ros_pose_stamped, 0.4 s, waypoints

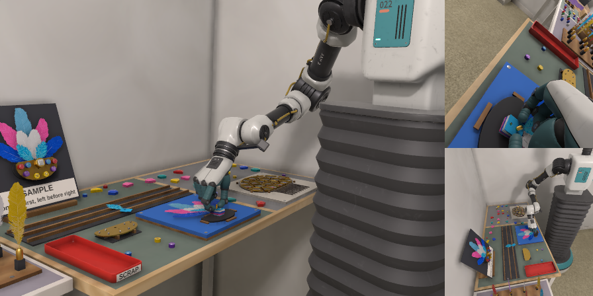R 269 -328 30, 0 3 -100, 94 35 1, 9, tips 18 30 107, 18 62 108, 7 45 62, -10 43 55, -22 42 51. Base. Camera 883 578 391, -56 -81 -18, -82 56 4
pose: {position: {x: 0.2690, y: -0.3281, z: 0.0298}, orientation: {x: -0.568, y: -0.823, z: -0.010, w: 0.008}}
gripper: {position: 0.0088}
thumb: {thumb_x: 0.0177, thumb_y: 0.0297, thumb_z: 0.1071}
index: {index_x: 0.0178, index_y: 0.0621, index_z: 0.1080}
middle: {middle_x: 0.0066, middle_y: 0.0448, middle_z: 0.0623}
ring: {ring_x: -0.0101, ring_y: 0.0433, ring_z: 0.0555}
little: {little_x: -0.0221, little_y: 0.0419, little_z: 0.0511}
base: {forward: 0.0000, left: 0.0000, turn_left: 0.000}

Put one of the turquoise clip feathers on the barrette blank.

pose: {position: {x: 0.2690, y: -0.3284, z: 0.0289}, orientation: {x: -0.569, y: -0.822, z: -0.012, w: 0.015}}
gripper: {position: 0.0110}
thumb: {thumb_x: 0.0177, thumb_y: 0.0271, thumb_z: 0.1071}
index: {index_x: 0.0179, index_y: 0.0641, index_z: 0.1079}
middle: {middle_x: 0.0066, middle_y: 0.0448, middle_z: 0.0632}
ring: {ring_x: -0.0102, ring_y: 0.0436, ring_z: 0.0552}
little: {little_x: -0.0214, little_y: 0.0410, little_z: 0.0509}
base: {forward: -0.0005, left: -0.0001, turn_left: -0.001}
